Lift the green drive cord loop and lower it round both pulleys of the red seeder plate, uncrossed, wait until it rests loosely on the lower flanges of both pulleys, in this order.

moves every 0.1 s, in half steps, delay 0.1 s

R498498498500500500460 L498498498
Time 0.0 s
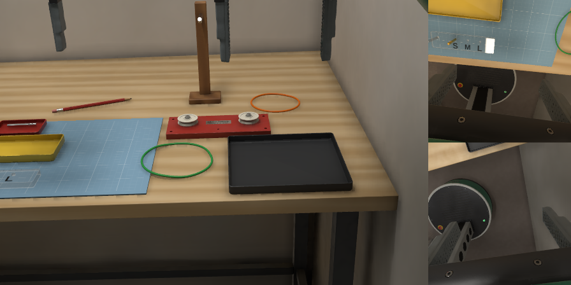C526 R517559419499600500600501492110e545519331 L425566464500600500600500492110e334495456

R488504518500496500460e514490528
R476514546500492500460e523488562
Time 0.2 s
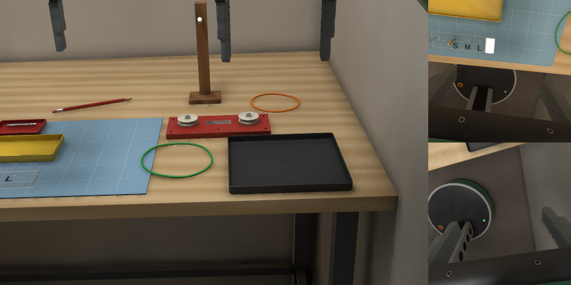C526 R516560420499600500600501493087e546519333 L425566464500600500600500492110e334495456

R465522572500488498460
R459528588500484498460
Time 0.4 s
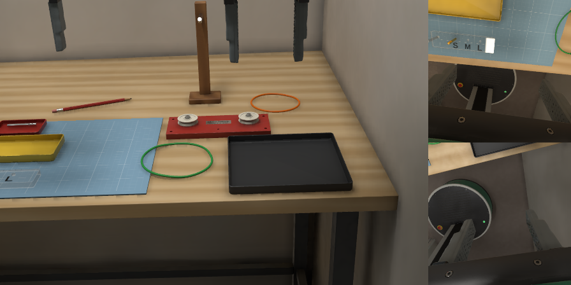C526 R513562428500600499600500498047e547519343 L425566464500600500600500492110e334495456

R453528594502482500479 L496498500
R451528592502482500500
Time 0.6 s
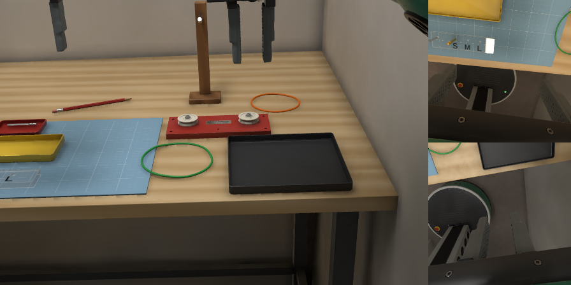C526 R509565436500600499600500503026e546522348 L425566464500600500600500492110e334495456

R453528590502484500500
R453530592502484500500
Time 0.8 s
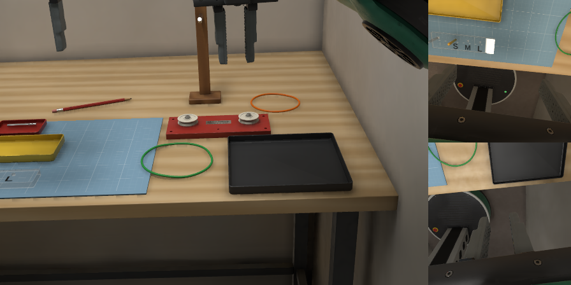C526 R503569448500600499599500510026e539529364 L425566464500600500600500492110e333495456

R453530594502482500500
R453530596500482500500
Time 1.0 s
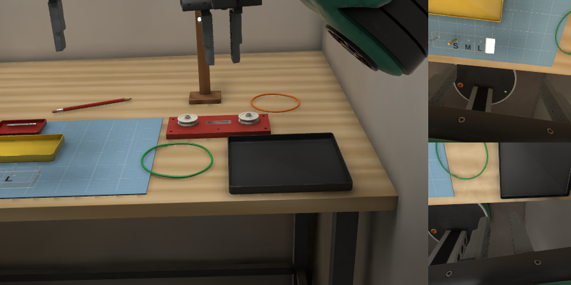C526 R499572456500600500599500515026e537531369 L425566464500600500600500492110e333495456

R457528586500484500500
R461524572502486500500
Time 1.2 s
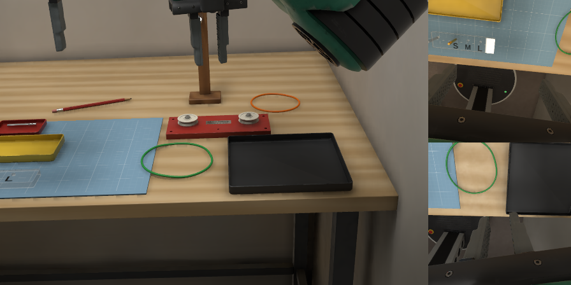C526 R495575466500600499598500522026e531533379 L425566464500600500600500492110e334495456

R474514546 L498498496
R488504516502496500500
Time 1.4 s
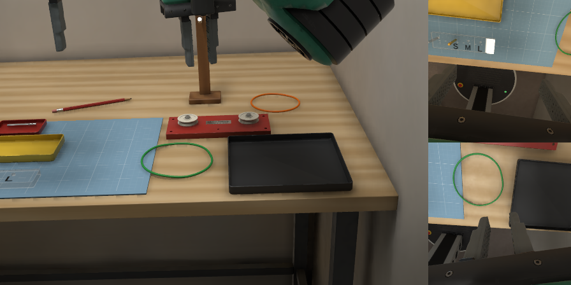C526 R491578475500600499596500526026e525534388 L425566464500600500600500492110e334495456

hold
R500498496
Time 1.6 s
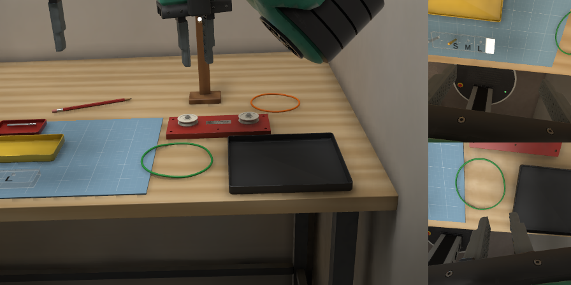C526 R490578475500600500596500527026e525534388 L425566464500600500600500492110e334495456

hold
R498498500
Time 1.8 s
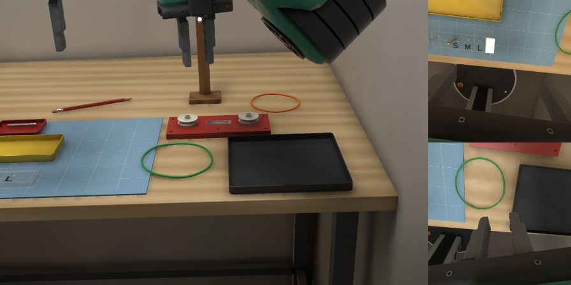C526 R491578475500600500596500527026e525534388 L425566464500600500600500492110e334495456

hold
R496496498
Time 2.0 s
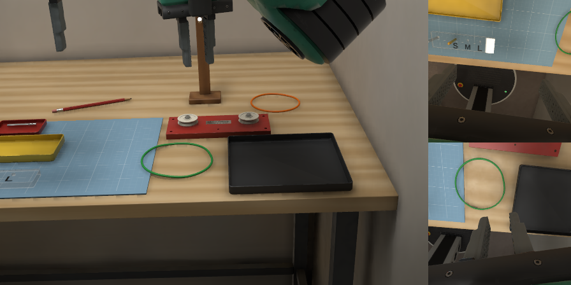C526 R491578475500600500596500527026e525534389 L425566464500600500600500492110e334495456

hold
hold
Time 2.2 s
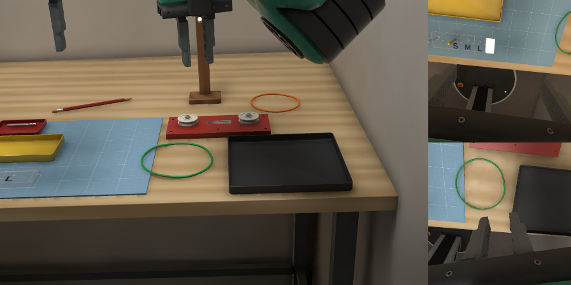C526 R490578475500600500596500527026e525534389 L425566464500600500600500492110e334495456

hold
hold
R498502498 L498502498
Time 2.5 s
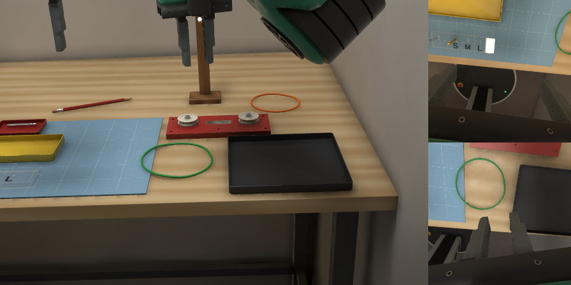C526 R490578475500600500596500527026e525534389 L425566464500600500600500492110e334495456

R496512498e494518504 L498514498e502516500
R496528498e494536504 L498530498e500532500
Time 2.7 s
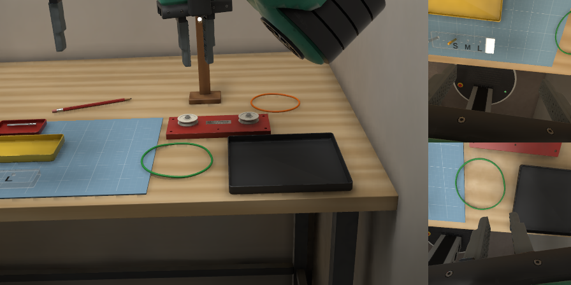C526 R490579475500600500596500527026e525535388 L425566464500600500600500492110e334497456

R498542498e496544504 L496542498e500544500
R498552498e496544502 L498550500e502548498
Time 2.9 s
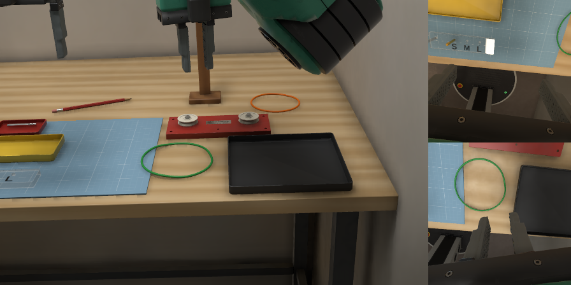C526 R490583475500600500596500527026e524540388 L425571464500600500600500492110e334501456

R498550498e496544502 L498550498e502548498
R498540498e496542504 L498542498e502544500
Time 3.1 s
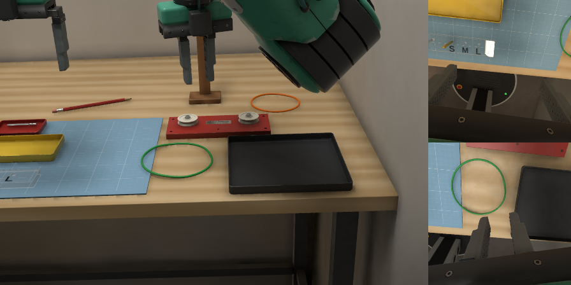C526 R490589475500600500596500527026e524545388 L425577464500600500600500492110e334507456

R498534498e498540506 L498536498e500540500
R496538498e498542504 L498538498e500542500
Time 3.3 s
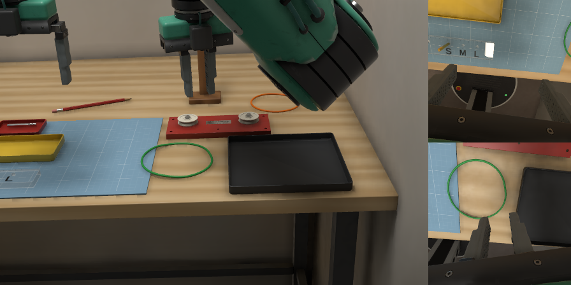C526 R490593475500600500596500527026e524550388 L425581464500600500600500492110e334511456

R496540498e496542504 L498540498e500544500
R498538498e496542504 L498538498e500542500
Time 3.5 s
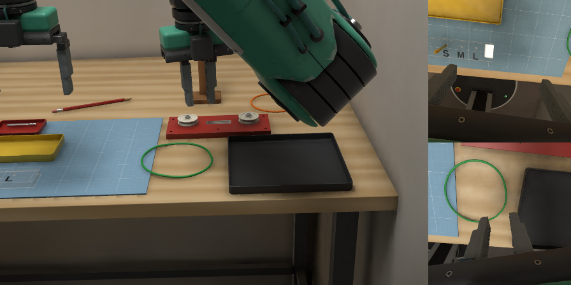C526 R490597475500600500596500527026e524552388 L425585464500600500600500492110e334513456

R498536498e498540504 L498536498e500540500
R498530498e500538506 L498530498e500536502
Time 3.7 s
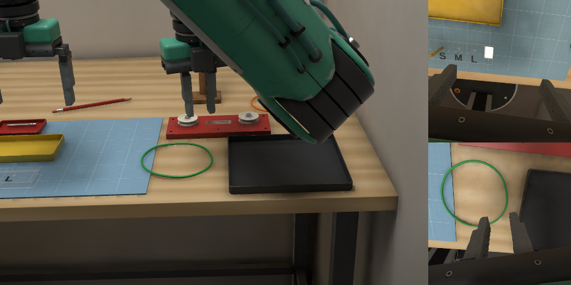C526 R490602475500600500596500527026e524559388 L425590464500600500600500492110e334520456

R498516498e500528506 L496518498e500524502
hold
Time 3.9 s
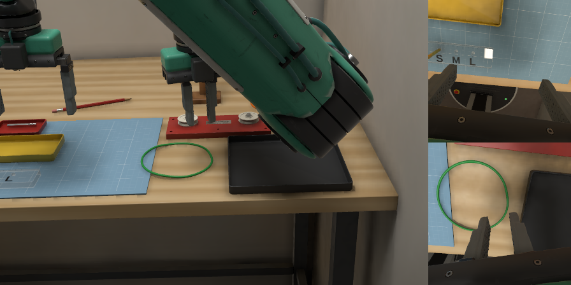C526 R490605475500600500596500527026e524561388 L425593464500600500600500492110e334522456

L498498498
hold
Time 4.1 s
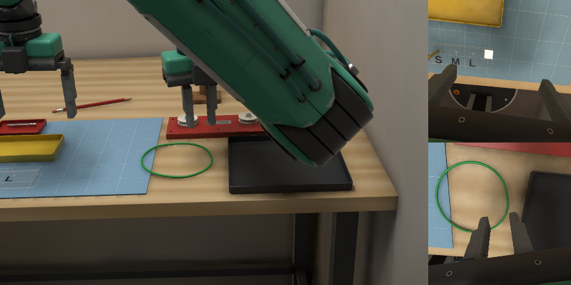C526 R490605475500600500596500527026e524562388 L425593464500600500600500492110e334523456

hold
hold
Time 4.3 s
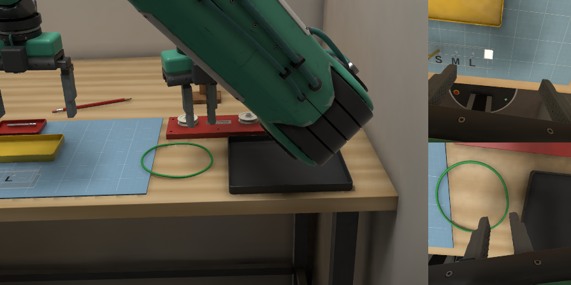C526 R490605475500600500596500527026e524562388 L425593464500600500600500492110e334523456

R506526506
R512552512500502500500
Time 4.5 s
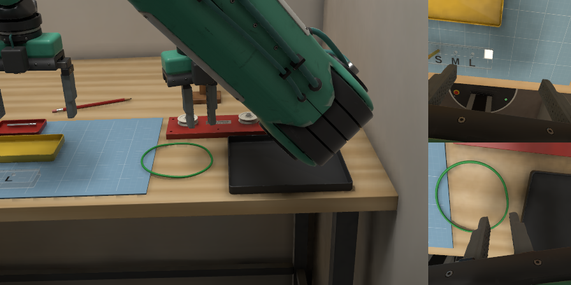C526 R491608475500600500596500527026e524562389 L425593464500600500600500492110e334523456

R512562512
R510558510
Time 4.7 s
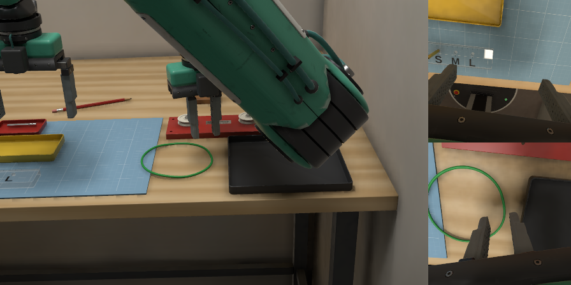C526 R492613477500600500596500526026e523563389 L425594464500600500600500492110e334523456

R506548506
R502534500
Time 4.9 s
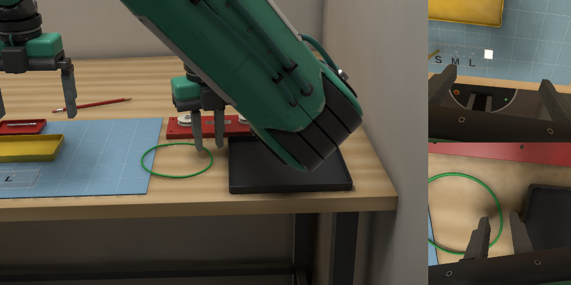C526 R493621478500600500596500526026e521564389 L425594464500600500600500492110e334523456

R498516498
hold
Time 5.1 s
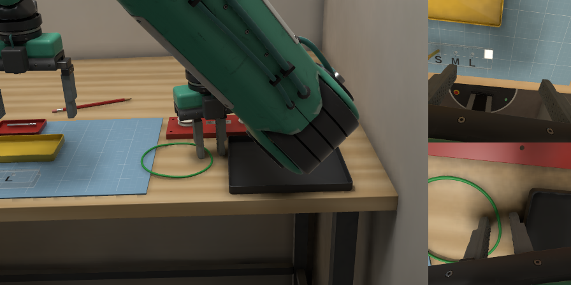C526 R494623478500600500596500526026e521565389 L425593464500600500600500492110e334523456

hold
hold
R498502498500500500474
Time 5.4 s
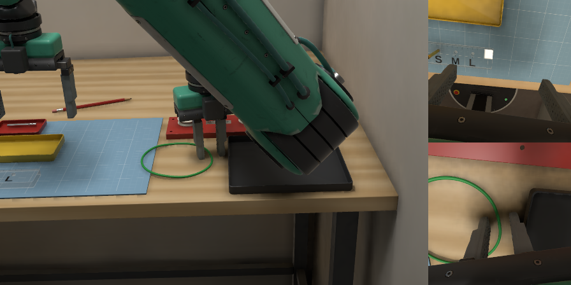C526 R494623478500600500596500526026e521565389 L425594464500600500600500492110e334523456

hold
hold
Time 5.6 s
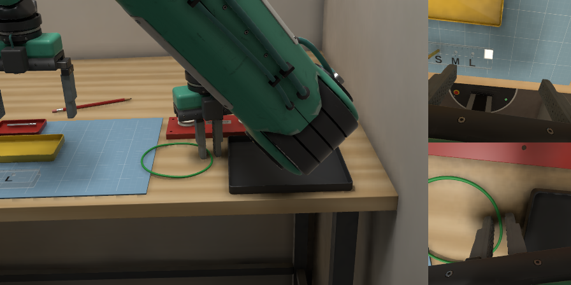C526 R493623478499600500596500526003e521565389 L425593464500600500600500492110e334523456

R500502498
hold
hold
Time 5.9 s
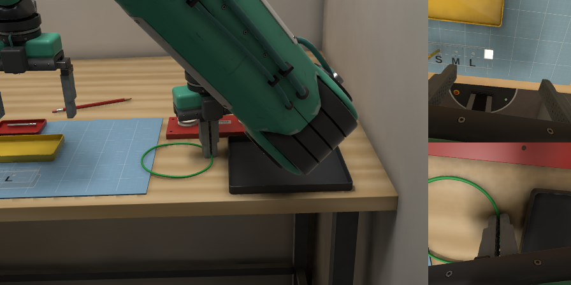C526 R493623478499600500596500526003e521565389 L425594464500600500600500492110e334523456

R500492498500502498500 L498498498
R500474500500504498500
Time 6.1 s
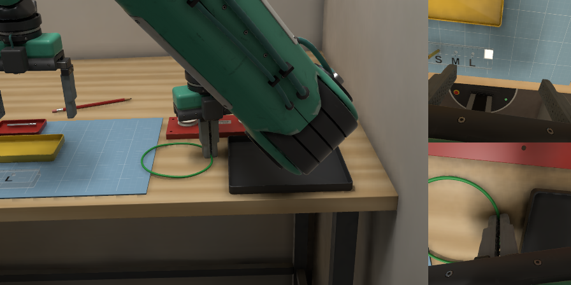C526 R493622478500600500596500526003e521565389 L425594464500600500600500492110e334523456

R500450504500506500500
R498432506500508500500
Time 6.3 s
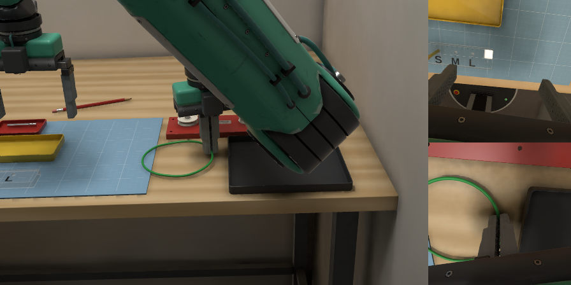C526 R494618479500600500597500524003e522564389 L425594464500600500600500492110e334523456

R498418508500508500500
R498408512500510500500
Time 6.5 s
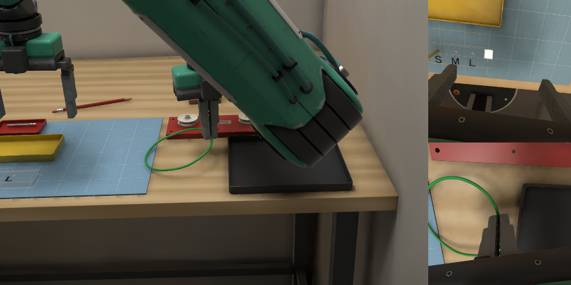C526 R493612479500600500598500521003e522563390 L425594464500600500600500492110e334523456

R502410524500512500500
R504422544500514500500
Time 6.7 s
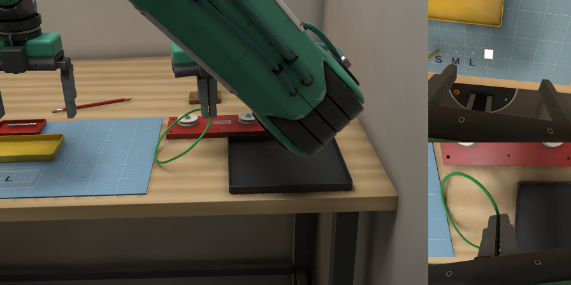C526 R494599482500600500599500516003e523560394 L425593464500600500600500492110e334523456

R505444564500516500500
R507468578500516500500
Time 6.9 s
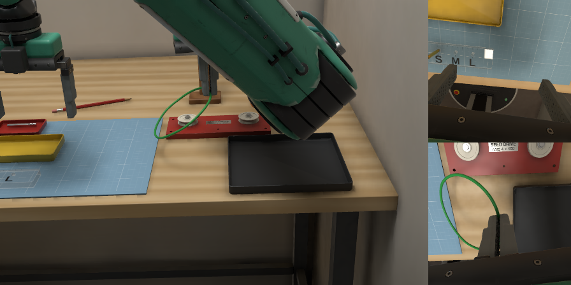C526 R495593489500600500599500510003e521557401 L425593464500600500600500492110e334523456

R507486578500514500500
R505496566502512498500
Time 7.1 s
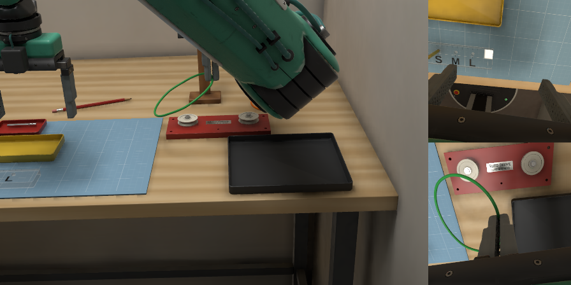C526 R496592498499600499600501505003e517554409 L425594464500600500600500492110e334523456

R506500550502510498500
R504500534502506500500
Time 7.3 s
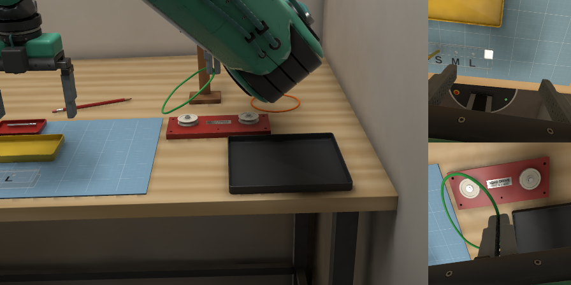C526 R496592503500600500600500502003e515553411 L425594464500600500600500492110e334523456

R502498520502504500500
R500498508
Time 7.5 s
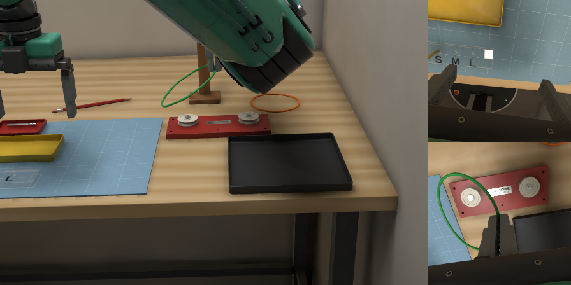C526 R497592506500600500600500500003e513551415 L425594464500600500600500492110e334523456

hold
hold
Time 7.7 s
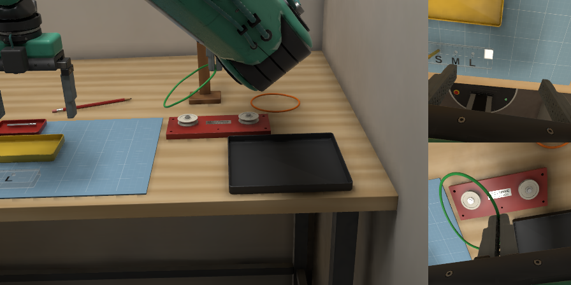C526 R497592507500600500600500499003e513551416 L425594464500600500600500492110e334523456

hold
hold
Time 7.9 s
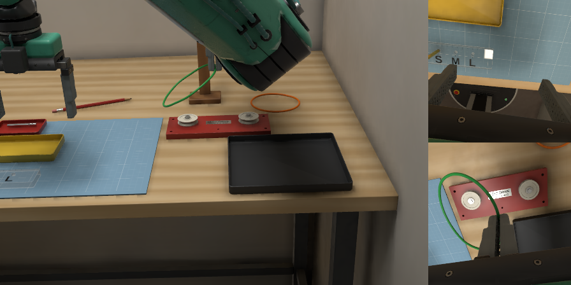C526 R497592507500600500600500499003e513551416 L425594464500600500600500492110e334523456

hold
R500498496
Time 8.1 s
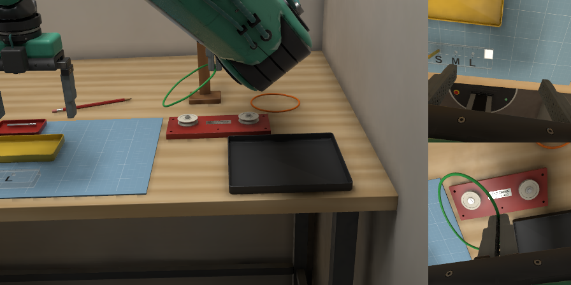C526 R497592507500600500600500499003e513551416 L425594464500600500600500492110e334523456

hold
R498496496
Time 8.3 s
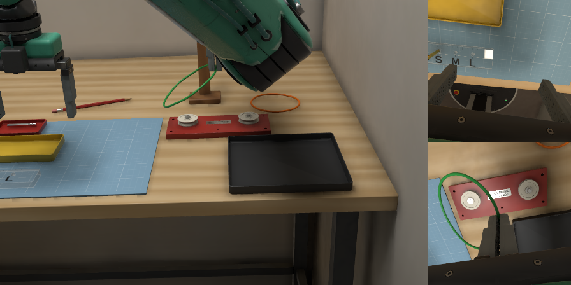C526 R497592507500600500600500499003e513551416 L425594464500600500600500492110e334523456

hold
hold
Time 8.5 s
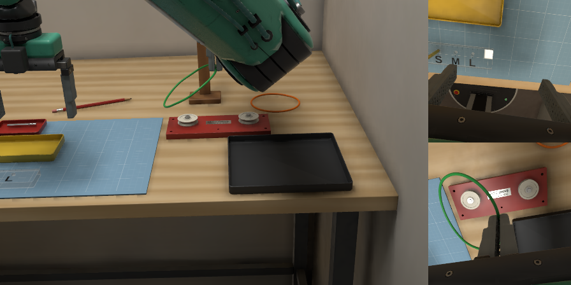C526 R497592507500600500600500499003e513551415 L425594464500600500600500492110e334523456

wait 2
R506516500
R514536504
